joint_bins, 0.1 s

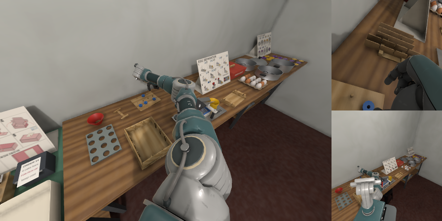R joints 59 68 -56 56 -141 88 -64, 486 -704 130, 20 -14 -97, -57 -82 0, 28, tips 15 17 125, 15 77 126, 6 43 74, -10 40 66, -21 39 60. Torso joints 742. Base. Head -65 45. Camera 87 -80 626, 30 -64 -71, -91 -42 0

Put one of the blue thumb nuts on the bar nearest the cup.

124 125 127 124 128 122 131 75 128 128 128 128 128 128 128 128 128 128 128 128 128 128 128 128 128 128 128 128 128
